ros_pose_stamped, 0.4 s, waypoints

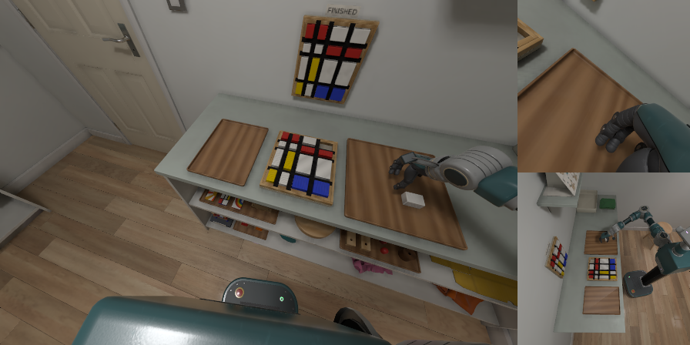R 493 -408 69, 0 0 -100, 98 -19 0, 45, tips 15 16 124, 24 76 126, 6 77 125, -10 40 66, -21 39 59. Base. Camera 124 3 547, 58 7 -81, 12 -99 0
pose: {position: {x: 0.4932, y: -0.4080, z: 0.0687}, orientation: {x: -0.770, y: -0.638, z: -0.001, w: 0.001}}
gripper: {position: 0.0453}
thumb: {thumb_x: 0.0150, thumb_y: 0.0163, thumb_z: 0.1243}
index: {index_x: 0.0236, index_y: 0.0763, index_z: 0.1255}
middle: {middle_x: 0.0059, middle_y: 0.0769, middle_z: 0.1250}
ring: {ring_x: -0.0097, ring_y: 0.0402, ring_z: 0.0658}
little: {little_x: -0.0214, little_y: 0.0390, little_z: 0.0595}
base: {forward: 0.0000, left: 0.0000, turn_left: 0.000}

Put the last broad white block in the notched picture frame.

pose: {position: {x: 0.4545, y: -0.4666, z: 0.0642}, orientation: {x: -0.771, y: -0.637, z: 0.000, w: 0.001}}
thumb: {thumb_x: 0.0152, thumb_y: 0.0165, thumb_z: 0.1243}
index: {index_x: 0.0235, index_y: 0.0763, index_z: 0.1255}
middle: {middle_x: 0.0059, middle_y: 0.0769, middle_z: 0.1249}
ring: {ring_x: -0.0097, ring_y: 0.0402, ring_z: 0.0654}
little: {little_x: -0.0208, little_y: 0.0386, little_z: 0.0594}
